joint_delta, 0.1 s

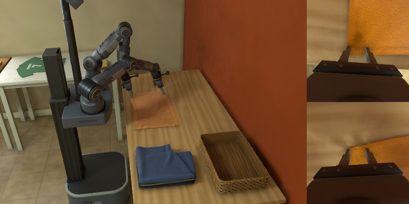R joints -43 94 -9 36 -23 53 55, 570 227 18, 31 0 -95, 0 -100 0, 47. L joints -22 51 -37 140 -25 -21 22, 322 225 17, 23 0 -97, 0 -100 0, 46. Torso joints 538. Base. Camera 256 -1776 1111, 10 86 -50, 99 -13 -3

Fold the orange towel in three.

R502493498518499489501490 L493509505499509497504490 B500500500
